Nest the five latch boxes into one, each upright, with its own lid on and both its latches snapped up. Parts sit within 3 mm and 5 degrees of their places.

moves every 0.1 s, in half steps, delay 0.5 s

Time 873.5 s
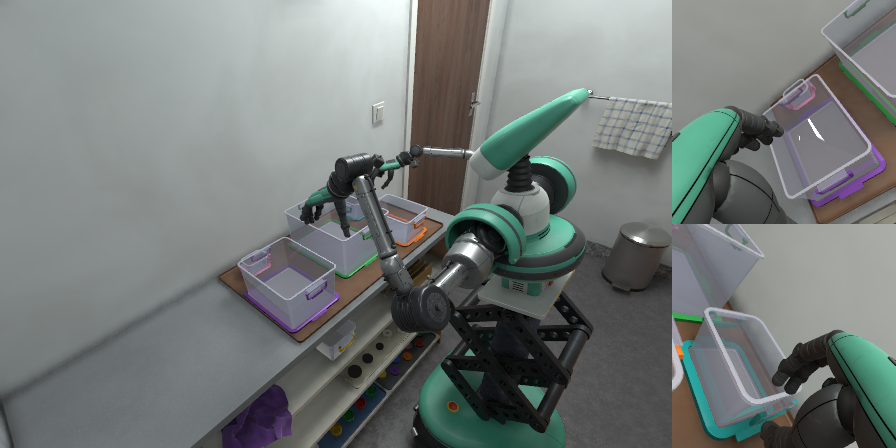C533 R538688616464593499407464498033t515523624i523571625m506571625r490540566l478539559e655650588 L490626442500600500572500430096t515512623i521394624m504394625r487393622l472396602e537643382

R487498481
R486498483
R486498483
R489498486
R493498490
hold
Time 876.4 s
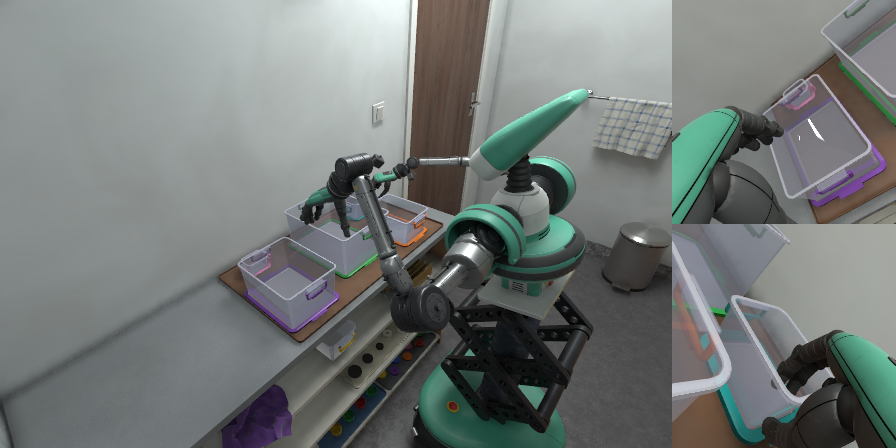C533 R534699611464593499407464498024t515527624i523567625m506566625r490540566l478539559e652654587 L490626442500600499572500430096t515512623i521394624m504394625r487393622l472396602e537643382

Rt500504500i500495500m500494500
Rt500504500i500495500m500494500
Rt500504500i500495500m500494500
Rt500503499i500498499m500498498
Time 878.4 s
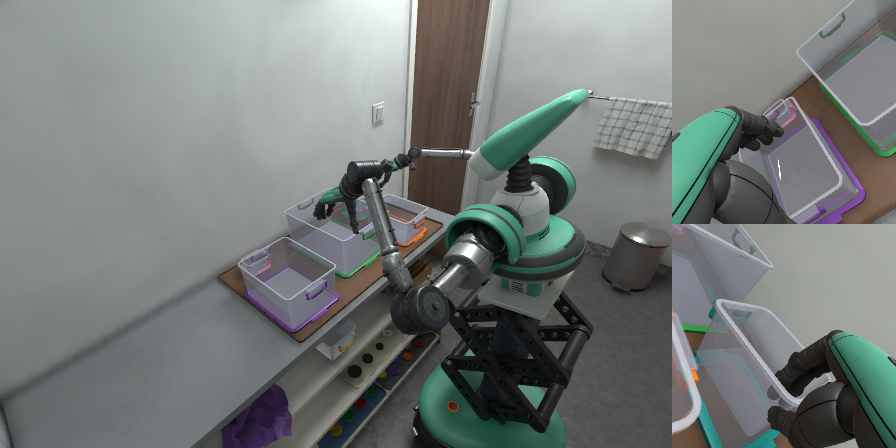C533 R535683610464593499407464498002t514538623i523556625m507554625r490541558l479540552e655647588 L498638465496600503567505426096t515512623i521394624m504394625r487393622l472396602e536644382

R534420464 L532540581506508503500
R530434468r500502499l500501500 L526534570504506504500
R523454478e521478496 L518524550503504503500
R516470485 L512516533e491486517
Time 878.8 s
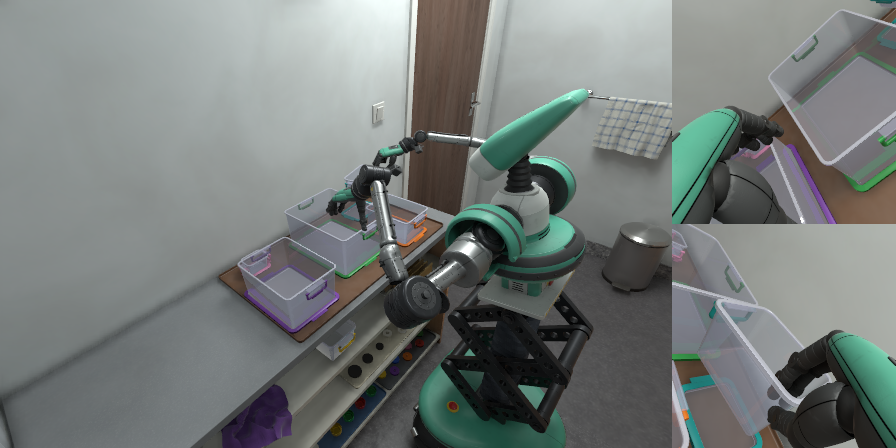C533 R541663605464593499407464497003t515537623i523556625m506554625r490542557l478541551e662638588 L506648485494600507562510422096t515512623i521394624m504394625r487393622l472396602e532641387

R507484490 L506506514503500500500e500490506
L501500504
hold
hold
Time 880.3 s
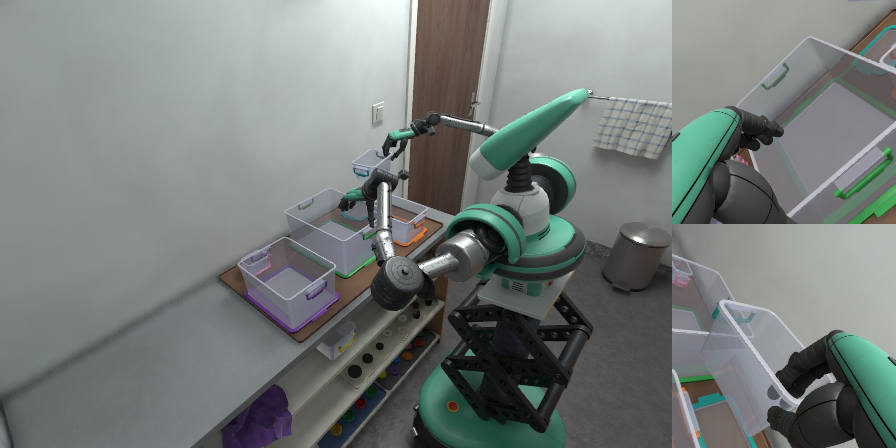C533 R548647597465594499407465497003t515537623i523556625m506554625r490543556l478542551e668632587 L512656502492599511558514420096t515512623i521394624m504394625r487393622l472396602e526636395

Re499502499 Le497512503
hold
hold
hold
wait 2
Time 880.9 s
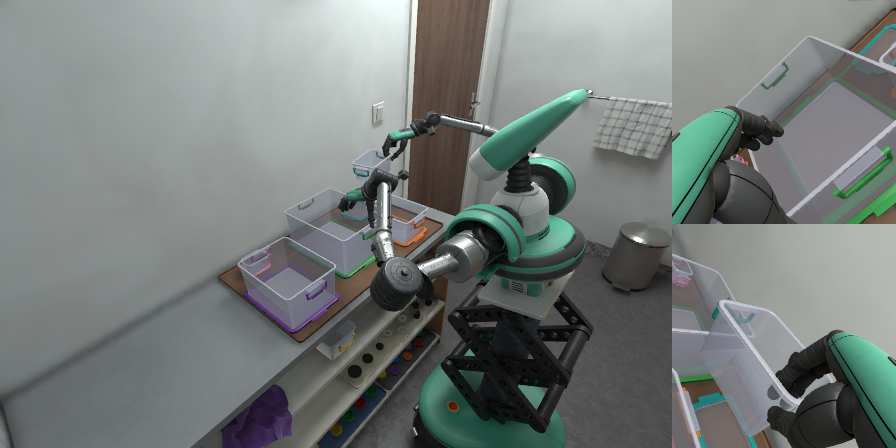C533 R548647597465593499407464497003t515537623i523556625m506554625r490543556l478542551e668632587 L512656502492599511558514420096t515512623i521394624m504394625r487393622l472396602e525637395

hold
hold
B500503500
B500509500
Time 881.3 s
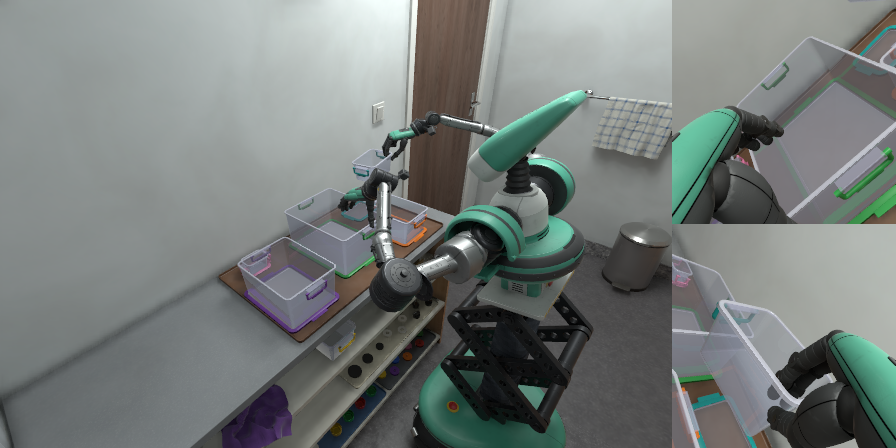C533 R548647597465594499407465497003t515537623i523556625m506554625r490543556l478542551e668632587 L512656502492599511558514420096t515512623i521394624m504394625r487393622l472396602e525638395

B501515500
B501522500
B501528500
B501534500
R500498497 B502539500
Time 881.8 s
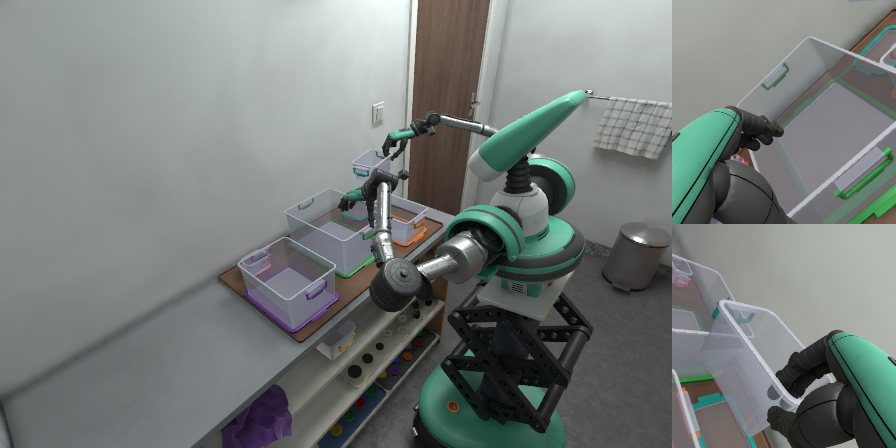C533 R548647597464593499407464497003t515537623i523556625m506554625r490543556l478542551e667632586 L512656502492599511558514420096t515512623i521394624m504394625r487393622l472396602e524638394

B502544500
B502549499
B502553499
B502557500
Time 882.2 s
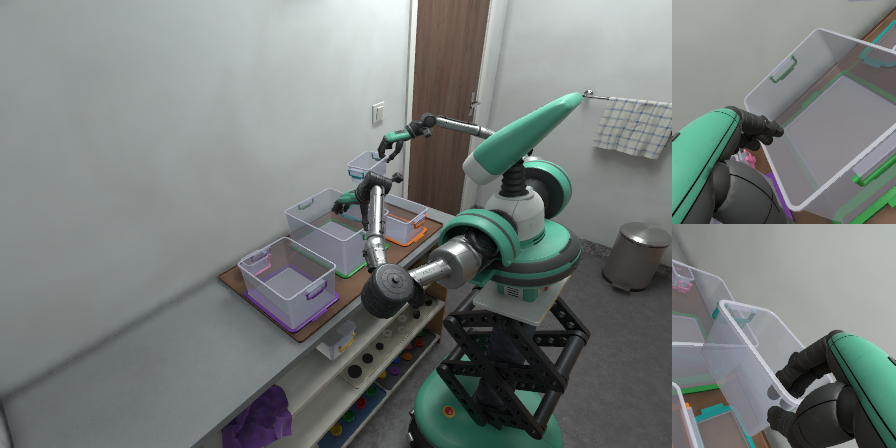C533 R540647590465593499407465497003t515537623i523556625m506554625r490543556l478542551e659632579 L504656495492599511558514420096t515512623i521394624m504394625r487393622l472396602e516638387

B502560500
B503562500
B503564499
B503566500
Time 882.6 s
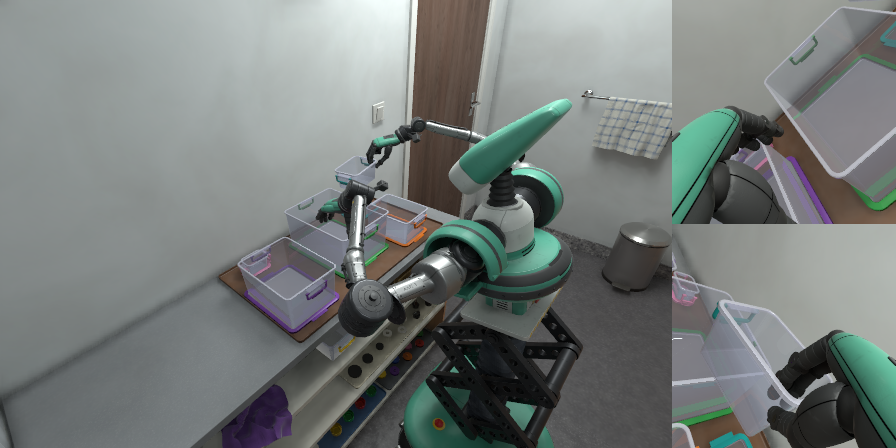C533 R526647577464593499407464497003t515537623i523556625m506554625r490543556l478542551e644632565 L490656482492599511558514420096t515512623i521394624m504394625r487393622l472396602e501638373

B502567500
B503567500
B503567499
B503566499
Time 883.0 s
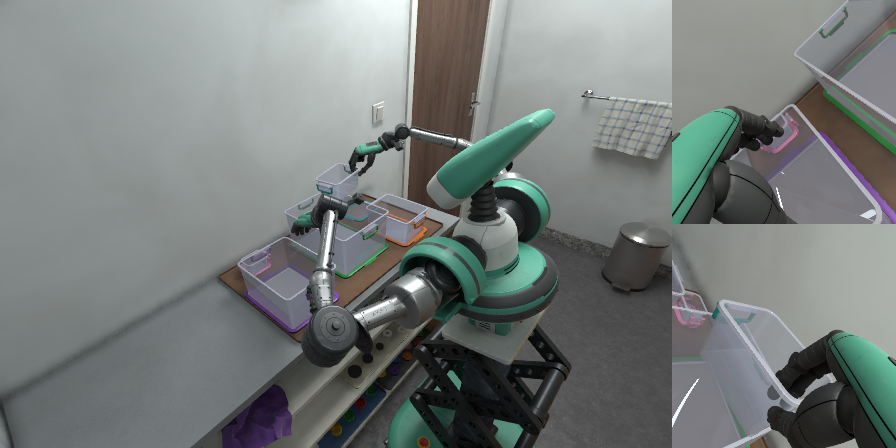C533 R507647559464593499407464497003t515537623i523556625m506554625r490543556l478542551e625632547 L471656464492599511558514420096t515512623i521394624m504394625r487393622l472396602e482638355

B502563500
B502561500
B502558500
B502555500
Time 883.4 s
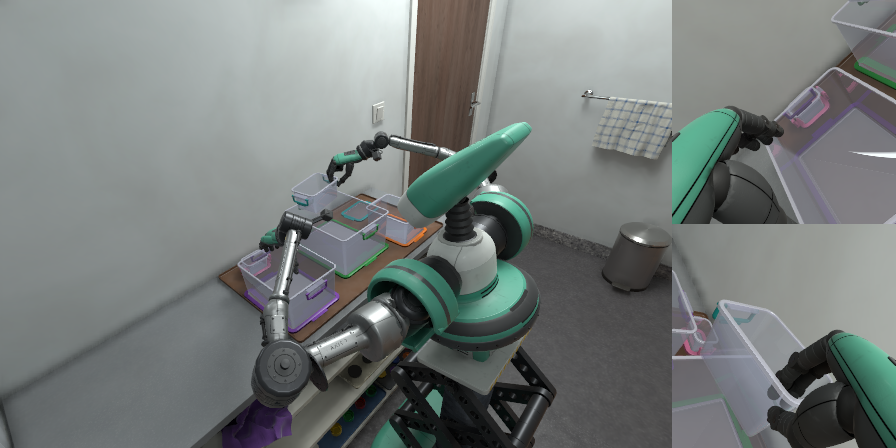C533 R487647540465593499407465497003t515537623i523556625m506554625r490543556l478542551e604632527 L451656444492599511558514420096t515512623i521394624m504394625r487393622l472396602e461638336

B502551500
B502547499
B502541499
B502536500
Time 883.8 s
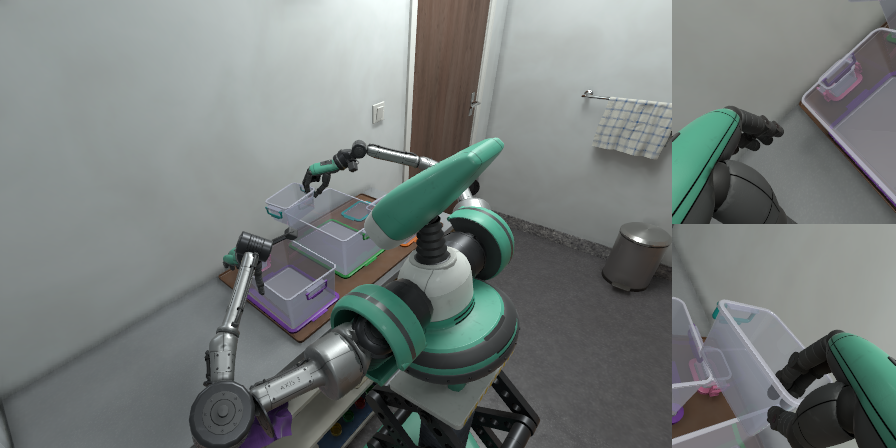C533 R467647521465594499407465497003t515537623i523556625m506554625r490543556l478542551e585632509 L431656426492599511558514420096t515512623i521394624m504394625r487393622l472396602e442638318

B501530500
B501524500
B501518500
B501512500
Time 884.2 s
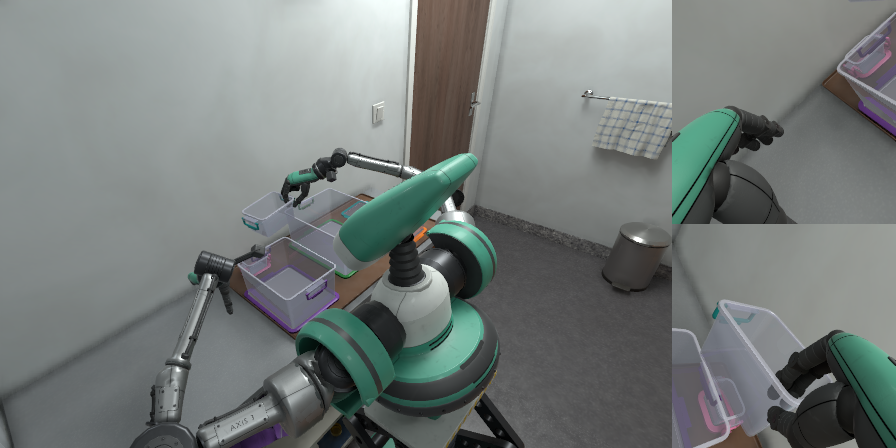C533 R452647507465594499406465498003t515537623i523556625m506554625r490543556l478542551e571632495 L415656412492599511558514419096t515512623i521394624m504394625r487393622l472396602e427638304

B500506500
hold
B500501500
B500502500
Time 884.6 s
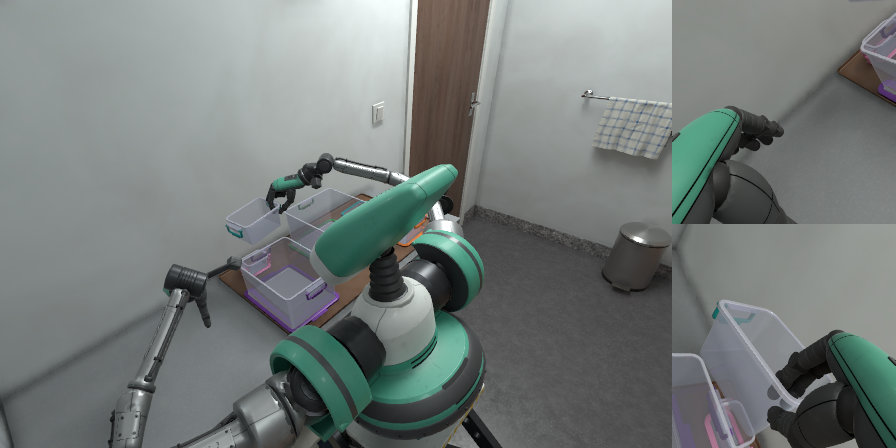C533 R443647499465594499406465498003t515537623i523556625m506554625r490543556l478542551e563632488 L406656404492599512558514419096t515512623i521394624m504394625r487393622l472396602e419638297

B500503500
B500504500
B500505500
B500506500
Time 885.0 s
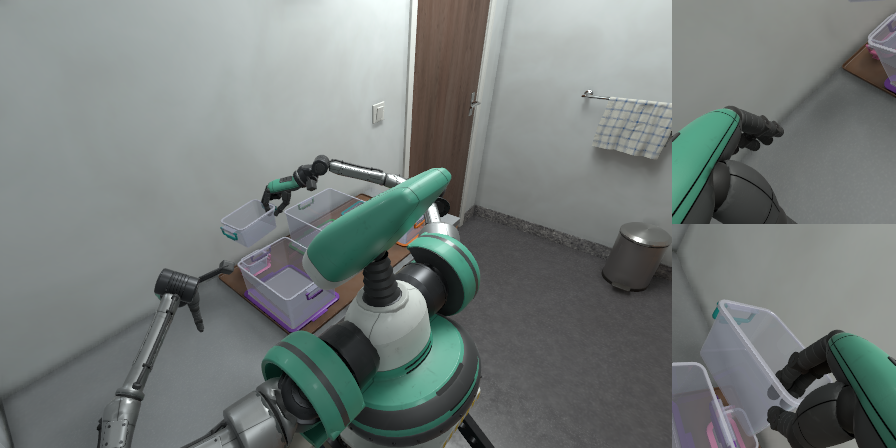C533 R441647497465594499407465498003t515537623i523556625m506554625r490543556l478542551e561632487 L405656402492599511558514419096t515512623i521394624m504394625r487393622l472396602e418638296

B500507500
B500507500
B501508500
B501509500
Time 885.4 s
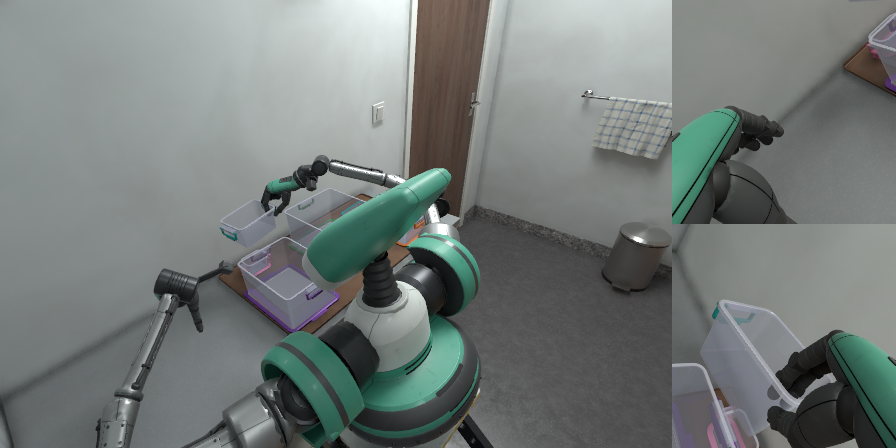C533 R440647496465594499407465498003t515537623i523556625m506554625r490543556l478542551e560632486 L404656401492599511558514419096t515512623i521394624m504394625r487393622l472396602e416638294

B500509500
B500509500
B501510500
B501511500
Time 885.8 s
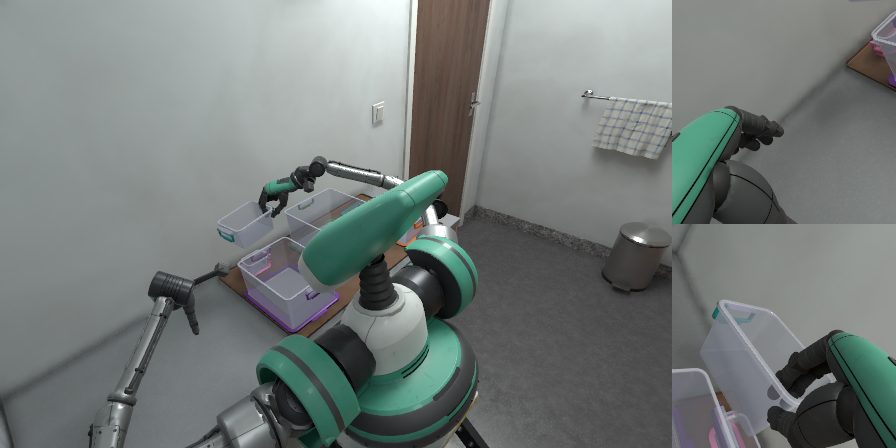C533 R438647494465594499407465498003t515537623i523556625m506554625r490543556l478542551e558632484 L402656399492599511558514419096t515512623i521394624m504394625r487393622l472396602e414638292

B500511500
B500511500
B500511500
B501511500
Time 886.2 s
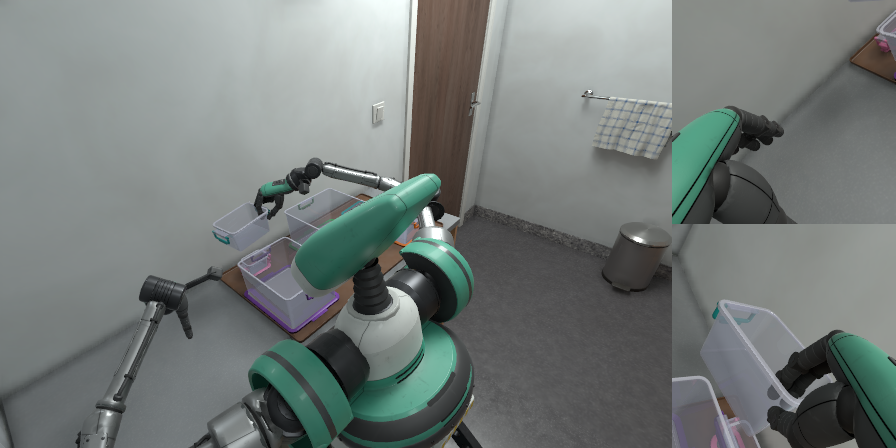C533 R435647492465593499407465498003t515537623i523556625m506554625r490543556l478542551e555632481 L399656397492599511558514419096t515512623i521394624m504394625r487393622l472396602e411638290

B501511500
B500511500
B500510500
B500510500
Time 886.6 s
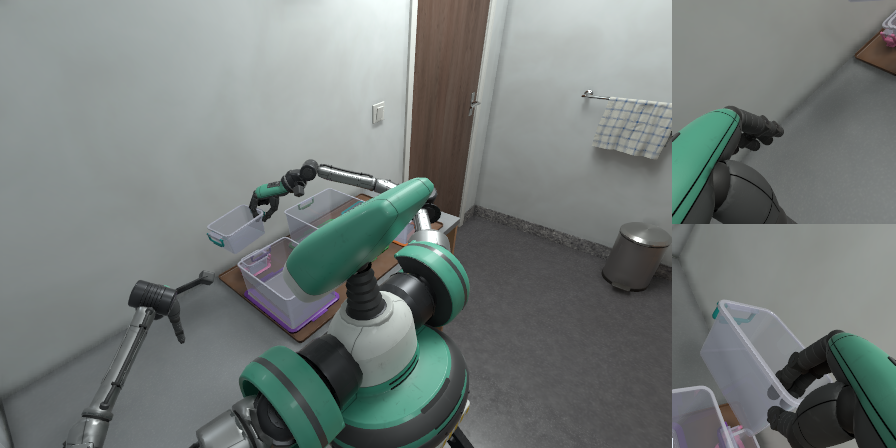C533 R432647488465594499407465498003t515537623i523556625m506554625r490543556l478542551e552632478 L396656393492599511558514419096t515512623i521394624m504394625r487393622l472396602e408638286

B501510500
B501510499
Rt504517494m499488493 B501509500
B500508500
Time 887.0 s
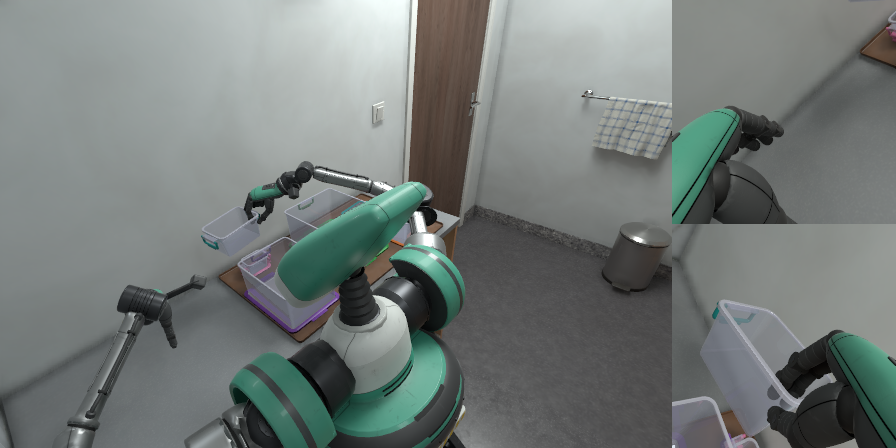C533 R428647485465594499406465498003t515537623i523556625m506554625r490543556l478542551e548632475 L392656390492599511558514419096t515512623i521394624m504394625r487393622l472396602e404638283

B500507500
B500507500
B500506500
B500505500
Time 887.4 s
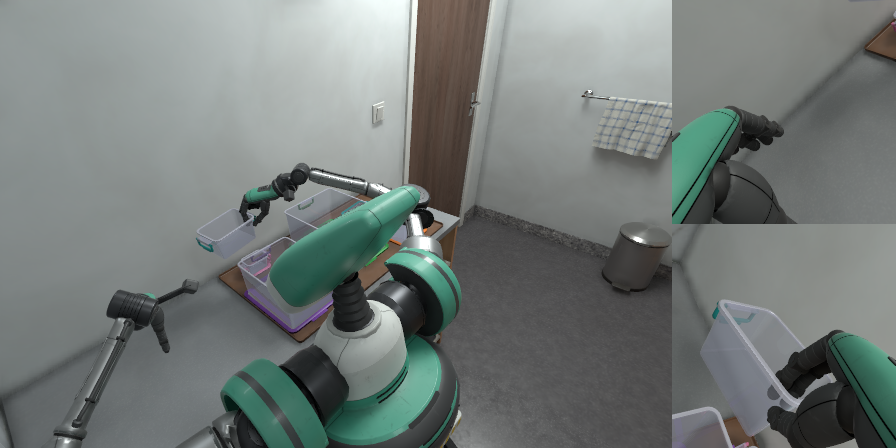C533 R425647483465594499407465498003t515537623i523556625m506554625r490543556l478542551e545632472 L389656388492599511557514419096t515512623i521394624m504394625r487393622l472396602e401638281

B500504500
B500503500
B500502500
hold
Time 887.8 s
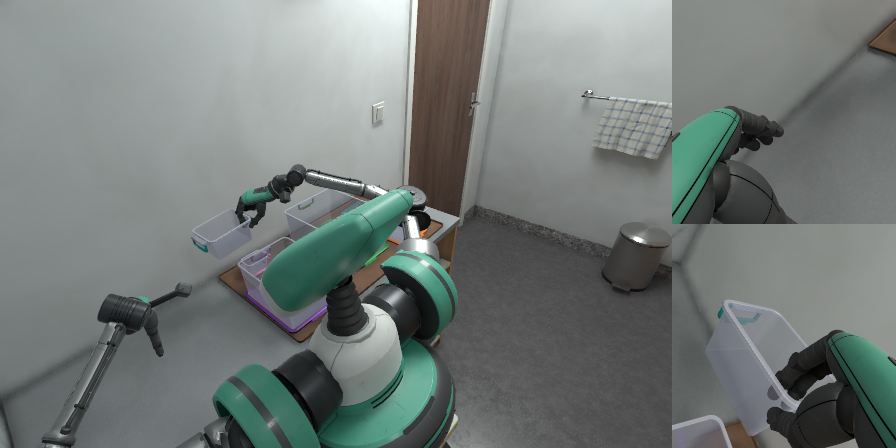C533 R423647480464593499407464498003t515536624i523555625m505553625r490543556l478542551e543632470 L387656385492599511558514419096t515512623i521394624m504394625r487393622l472396602e399638279

hold
hold
hold
hold
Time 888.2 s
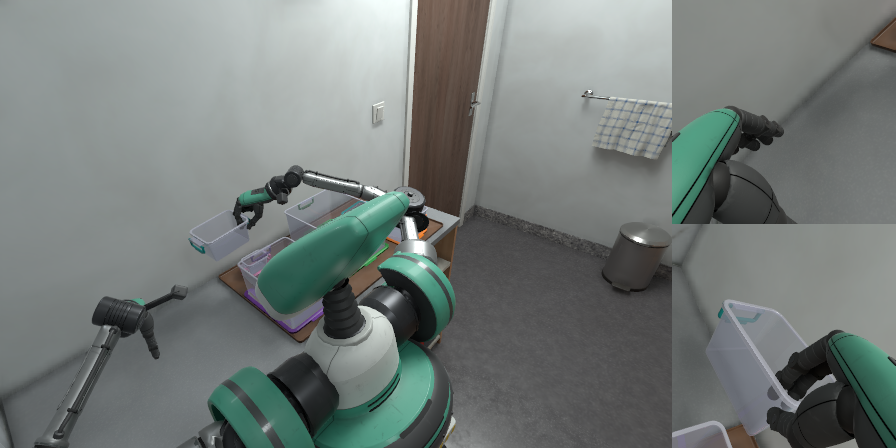C533 R422647479465594499407465498003t515536624i523555625m505553625r490543556l478542551e542632469 L386656384492599511558514419096t515512623i521394624m504394625r487393622l472396602e398638278

Rt504519493m501490494
hold
hold
hold
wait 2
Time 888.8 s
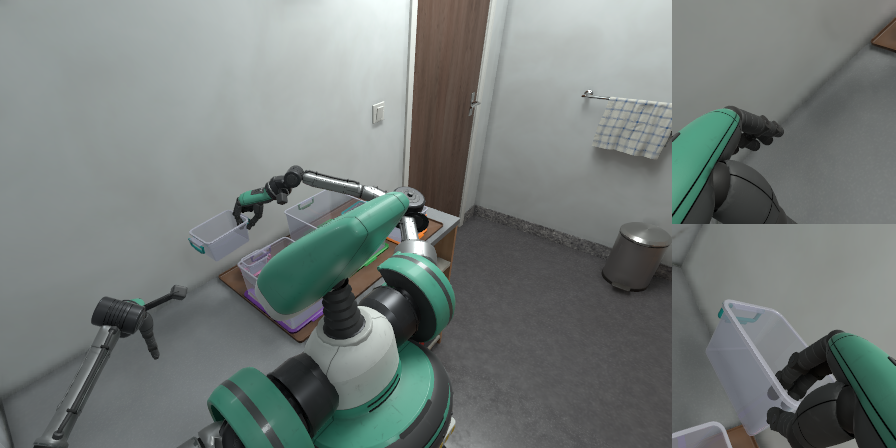C533 R422647479465594499407465498003t515536624i523555625m505553625r490543556l478542551e542632469 L386656384492599511558514419096t515512623i521394624m504394625r487393622l472396602e398638278

hold
hold
hold
hold
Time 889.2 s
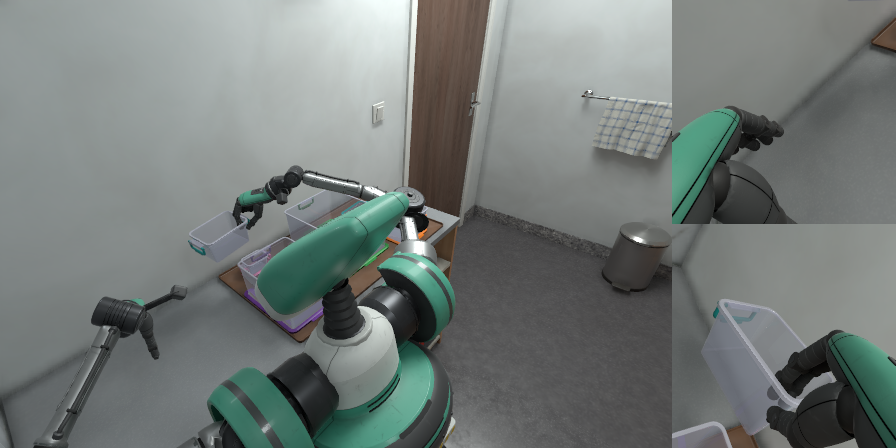C533 R422647479465594499407465498002t515537624i523555625m508553624r490543556l478542551e542632469 L386656384492599511558514419096t515512623i521394624m504394625r487393622l472396602e398638278

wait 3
B500498500
B500489501
B500475501
B500462502
B500458502
B500464501
B500478500
hold
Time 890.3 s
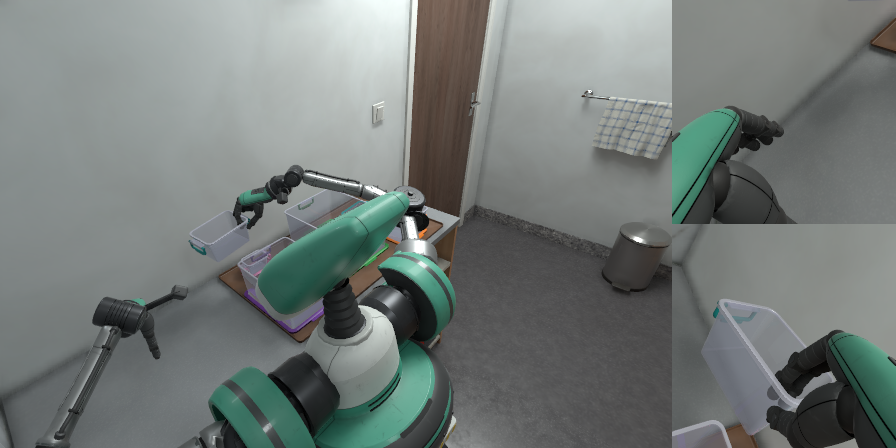C533 R424647481465594500406465497002t515537624i523555625m508553624r490543556l478542551e545632472 L388657386493599512558514420096t515512623i521394624m504394625r487393622l472396602e402638281

hold
hold
hold
hold
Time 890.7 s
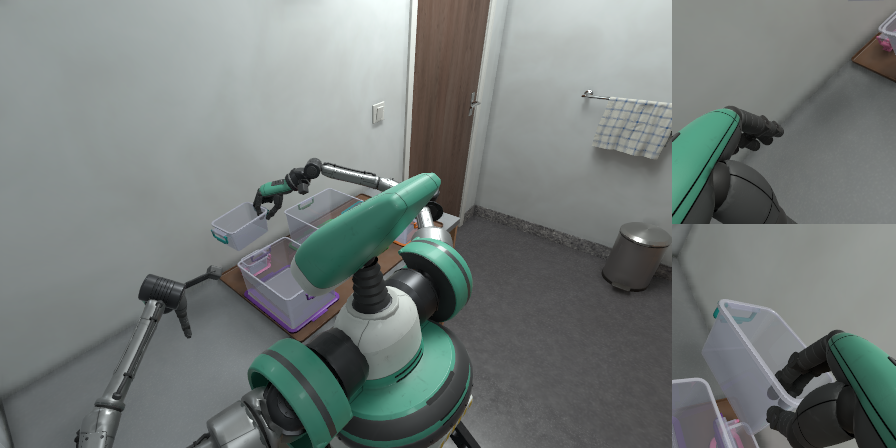C533 R437647495464593498407464498002t515537624i523555625m508553624r490543556l478542551e556632483 L401656399491599511558514420096t515512623i521394624m504394625r487393622l472396602e412638291

hold
hold
hold
hold
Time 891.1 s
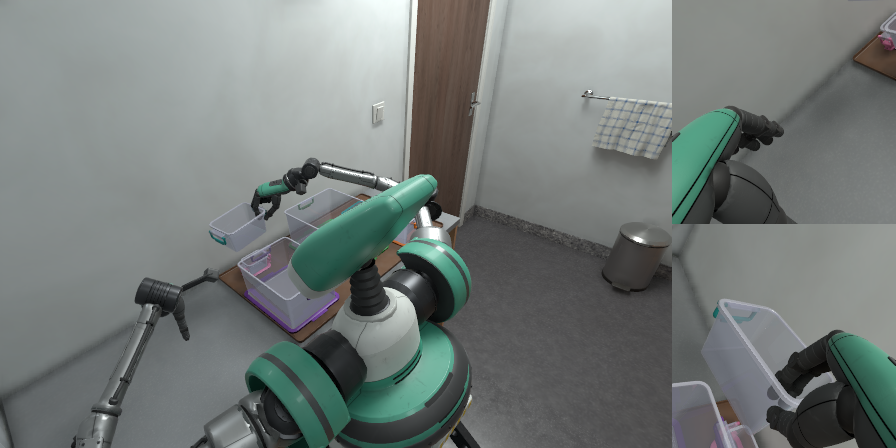C533 R434647492465594499406465497002t515537624i523555625m508553624r490543556l478542551e555632483 L398656396492599512558514420096t515512623i521394624m504394625r487393622l472396602e412638290

hold
hold
hold
L500500500500502500500
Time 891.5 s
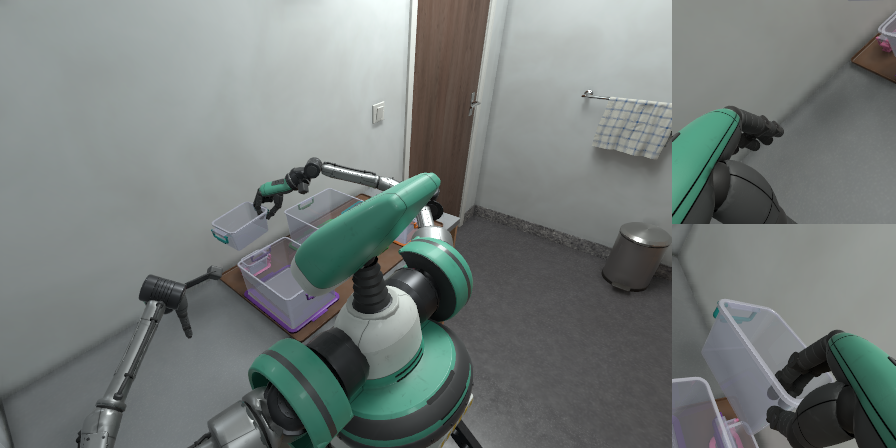C533 R435647493465594499407465497002t515537624i523555625m508553624r490543556l478542551e555632483 L399656397492599511558514420096t515512623i521394624m504394625r487393622l472396602e412638291

L501502501
L501502501497504500500
L503502503494506500500
L501502504494508500500e501488504
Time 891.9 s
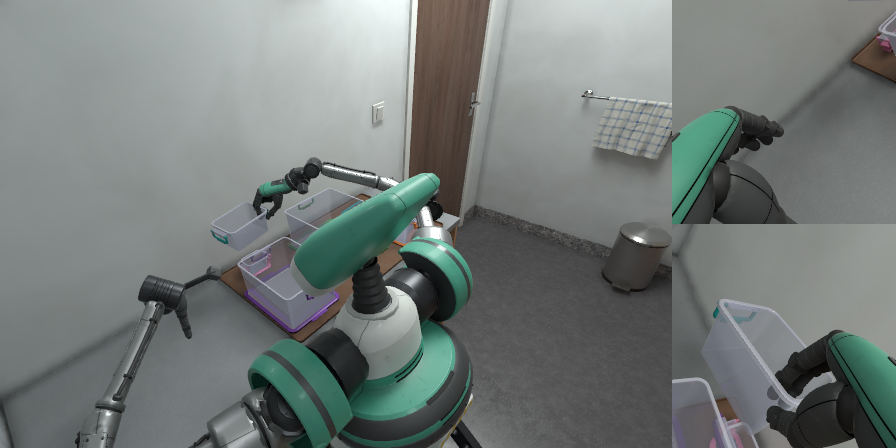C533 R435647493465593499407465497002t515537624i523555625m508553624r490543556l478542551e555632483 L399656397492599511558514420096t515512623i521394624m504394625r487393622l472396602e412638291

L501504504494508500500
L500504503494508500500e501486504
L501508501493510501500
L497504500493510501500e504480501
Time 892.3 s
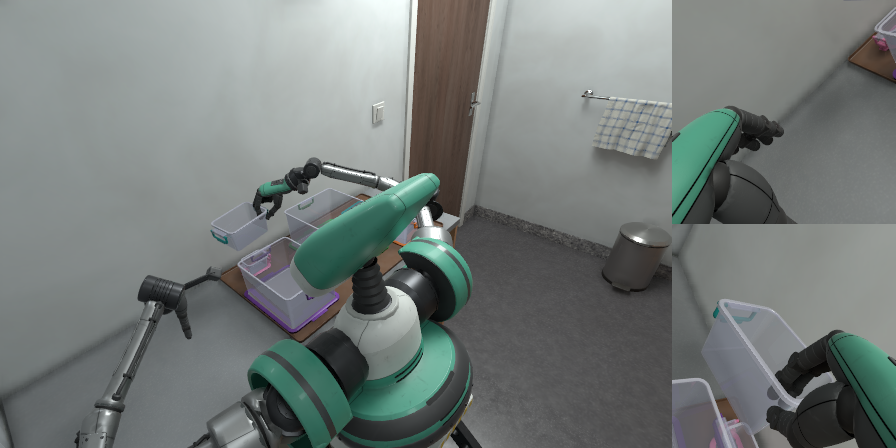C533 R435647493465594499407465497002t515537624i523555625m508553624r490543556l478542551e555632483 L399657398492599510556512418096t515512623i521394624m504394625r487393622l472396602e412637291

L496504499493510501500
L492502497491510503500e504476501
L490506493490510501500e507472499
L485502490491508503500e511470494
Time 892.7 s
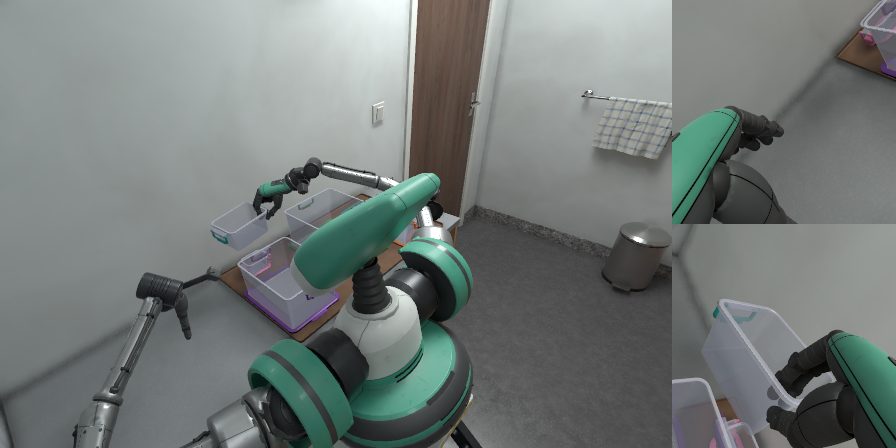C533 R435647493465594499407465497002t515537624i523555625m508553624r490543556l478542551e555632483 L399658398493600505550508414096t515512623i521394624m504394625r487393622l472396602e412635292

L480500486491506503500e513472493
Rt505518493i499493497m497490495 L475500480491506503500e514474492
L471498476493504501500e517474489
L468496470494502503500e521474485
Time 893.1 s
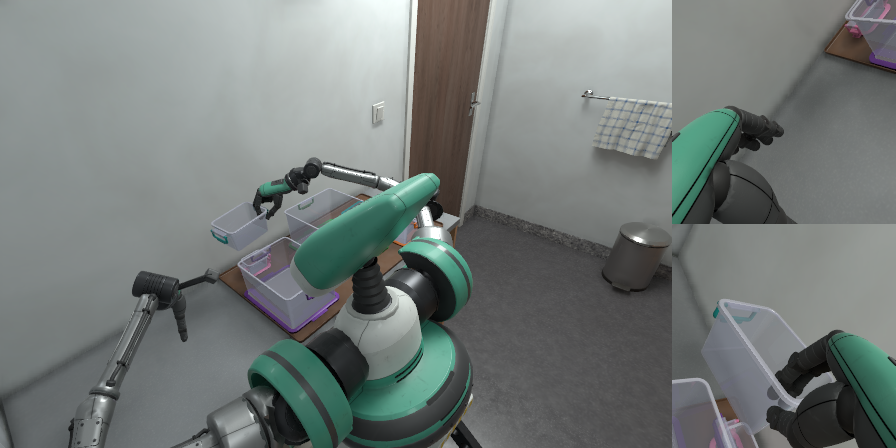C533 R435647493465594499407465497002t515537624i523555625m508553624r490543556l478542551e555632483 L398659397492600499543503410096t515512623i521394624m504394625r487393622l472396602e413629292

L464494463494500503500e524476482
Ri499492497m500491495 L461492457496498501500e527476479
L459490453499496501500e530480476
L458490449500494503500e533482473
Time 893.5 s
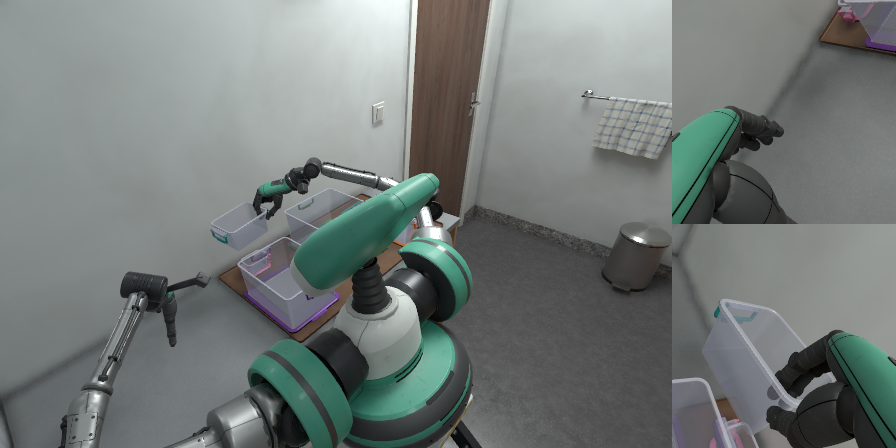C533 R435647493464593499407464497003t516537624i523556625m505554625r490543556l478542551e555632483 L393659393490599494539498408096t515512623i521394624m504394625r487393622l472396602e416624291

L457490444501492501500e533488473
Rt503518492 L460488442503492500500e534492472
L461490437504492499500e536496471
L461490437506490500500e536500471
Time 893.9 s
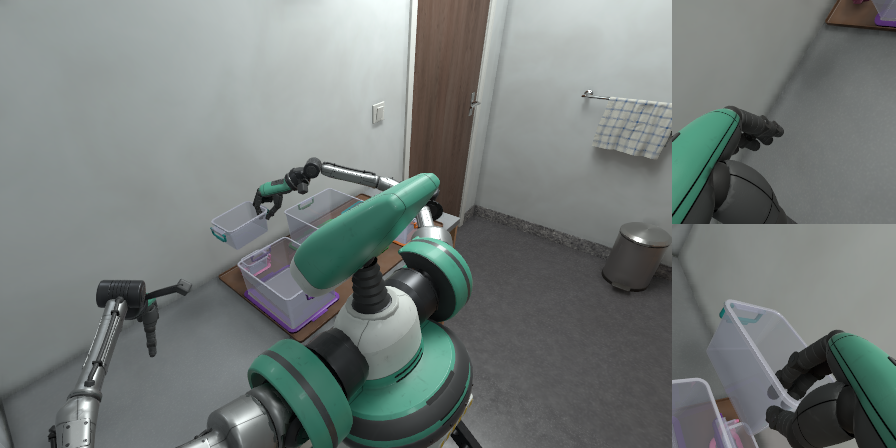C533 R435647493465593499407464497003t516537624i523556625m505554625r490543556l478542551e555632483 L384658385489599492540496408096t515512623i521394624m504394625r487393622l472396602e421619286

L465492439508490500500
L470496440508492500500
L472496440508492500500
L475498443510492499500e527514476
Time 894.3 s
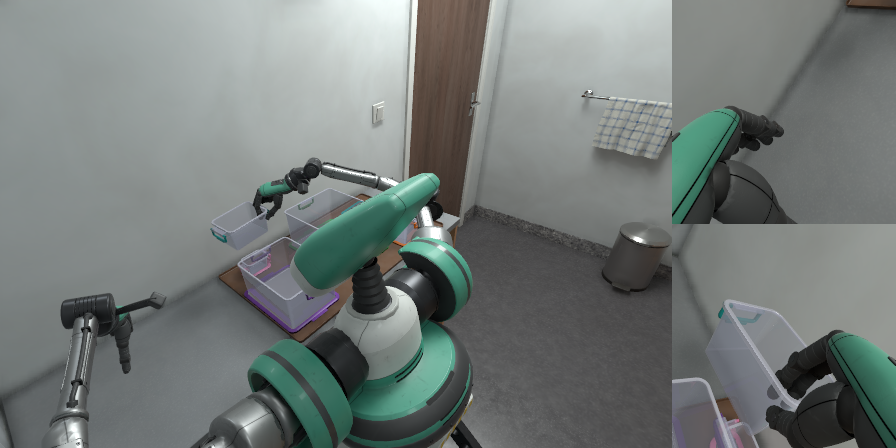C533 R435647493465594499407465497003t516537623i523556625m505554625r490543556l478542551e555632483 L376656373490599493545499411096t515512623i521394624m504394625r487393622l472396602e429618280

L479500450510492499500e523520478
Rt502518493 L482504456510492499500e519520482
L486504460509494497500e519516485
L489504466507494499500e516514487
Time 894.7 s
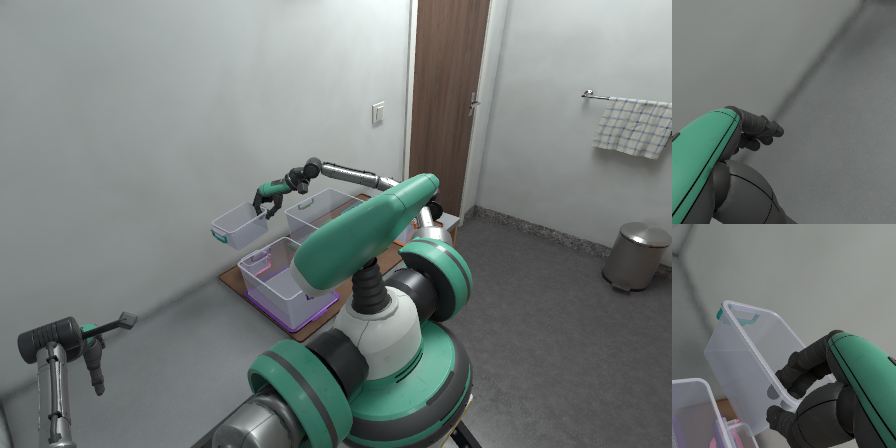C533 R435647493465593499407465497003t516537623i523556625m505554625r490543556l478542551e555632483 L369655360490600500551505414096t515512623i521394624m504394625r487393622l472396602e436619274

L490504473506496500500e511514489
L493504479506496500500e509512492
L496502484
L499502490501498499500
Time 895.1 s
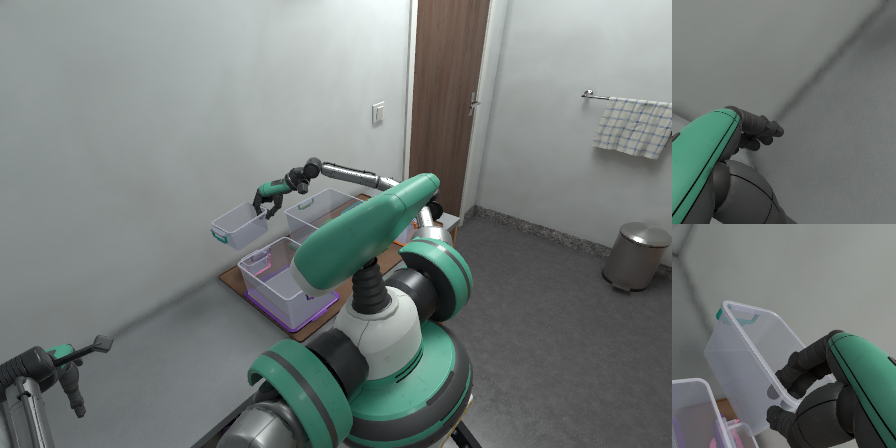C533 R435647492465594499407465497003t515537623i523556625m505554625r490543556l478542551e555632483 L365655351492599507555511417096t515512623i521394624m504394625r487393622l472396602e440623269

L499500496
hold
hold
R499500487
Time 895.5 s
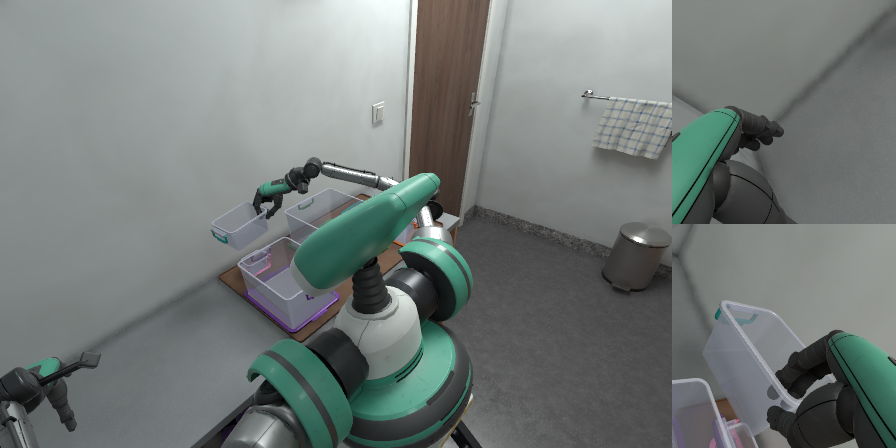C533 R435647492465594499407465497003t515537623i523556625m505554625r490543556l478542551e555632483 L363656346492599511558514419096t515512623i521394624m504394625r487393622l472396602e443626268

R493502473
R489504452501500501500
R485506433
R481510415500500503500
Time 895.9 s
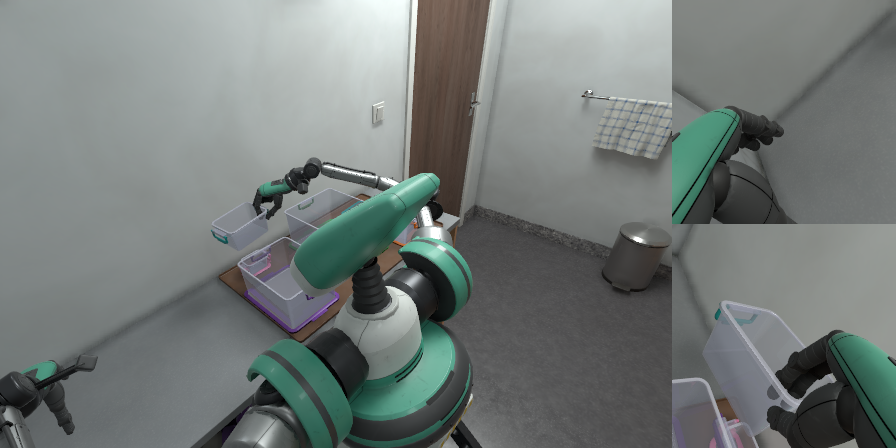C533 R435647493465594499407465497003t515537623i523556625m505554625r490543556l478542551e555632483 L363656346492599511558514420096t515512623i521394624m504394625r487393622l472396602e443626267

R477512402e490480498
R476514395500502503500e480478497
R476512395e472480497
R476512392500500503500e462482495
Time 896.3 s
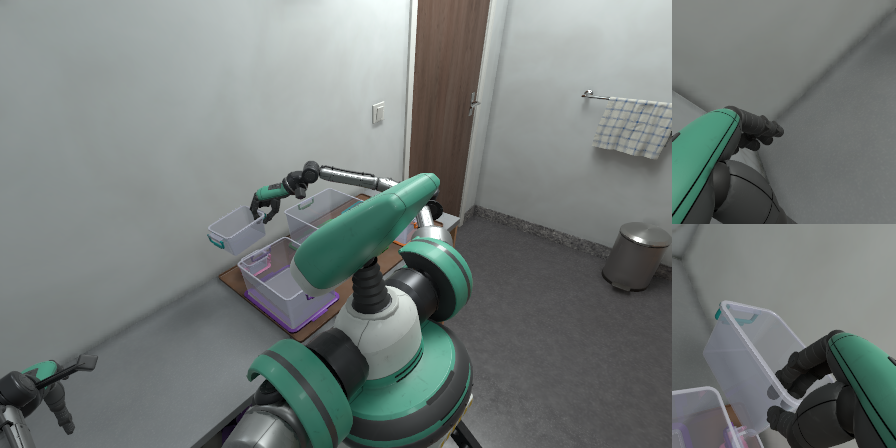C533 R433648483464593499407464497003t515537623i523556625m505554625r490543556l478542551e555631483 L363656346492599511558513420096t515512623i521394624m504394625r487393622l472396602e443626267

R476512395501500504500
R477518397t502517494i498491497m500490495
R477518399500502503500
R477530405
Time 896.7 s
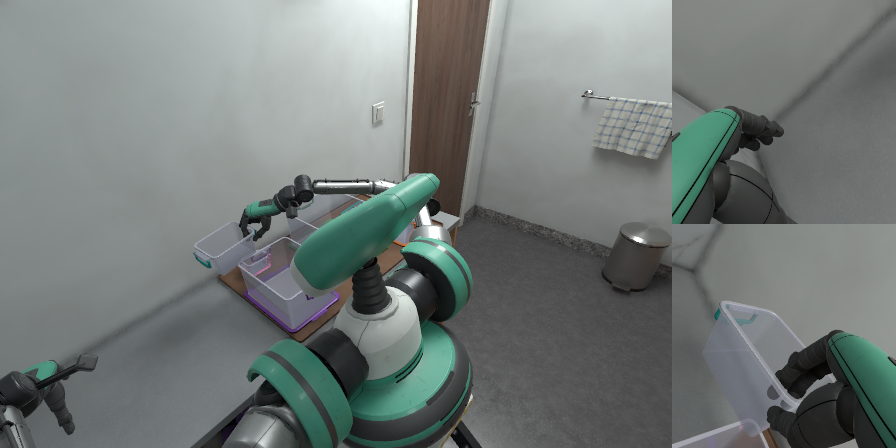C533 R428651462463593500407463498003t515537623i523556625m505554625r490543556l478542551e551628482 L363656346492599511558513420096t515512623i521394624m504394625r487393622l472396602e443626268

R480544414499500504500
R482562425e442518489
R485576436500500503500
R486584440
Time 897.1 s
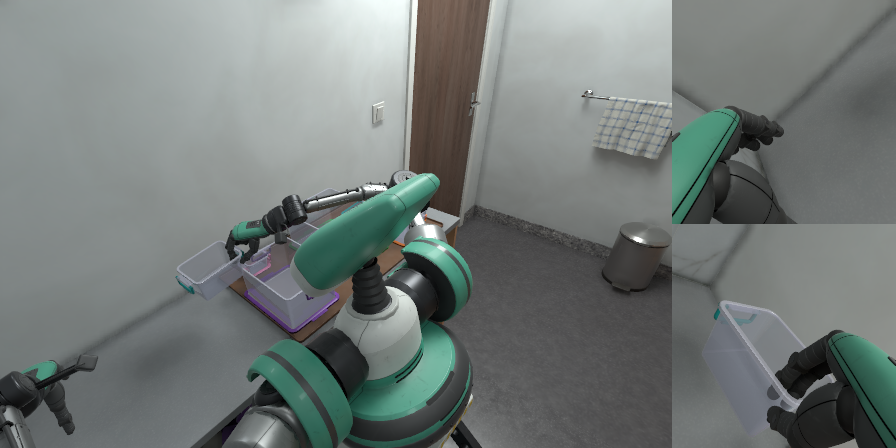C533 R423655440461592501408461497003t515537623i523555625m505554625r490543556l478542551e540625480 L363656346492599511558513420096t515512623i521394624m504394625r487393622l472396602e443626268

R488590442
R486592443500500503500e445556484
R488588445e445556478
R491578450e452552477
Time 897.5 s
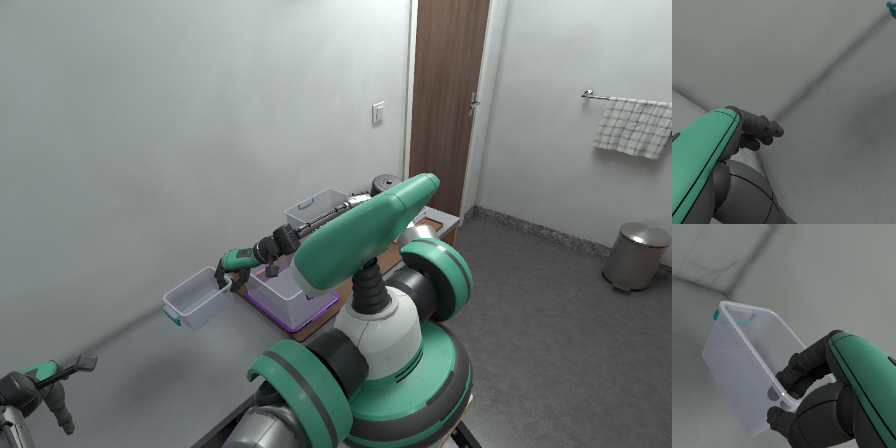C533 R419667423459591501409459498003t515537623i523555625m505554625r490543556l478542551e527628478 L363656346492599511558513420096t515512623i521394624m504394625r487393622l472396602e443626267

R491568459501502501500
R492546472
R497532480
R499514490
